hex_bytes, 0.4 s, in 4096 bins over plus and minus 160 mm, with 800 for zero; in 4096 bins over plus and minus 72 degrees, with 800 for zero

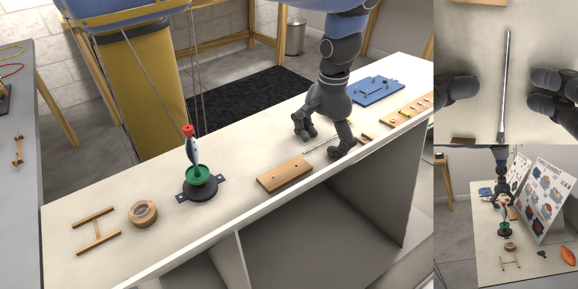R 224 480 511, 0 100 -1, -51 1 86, 51, tips 0 -39 160, 15 34 161, -15 35 161. Base. Camera 484, -6 66 75, 100 10 0

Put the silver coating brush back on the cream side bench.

8048017A6800800800A5E8008157F3800800800800800800800800800
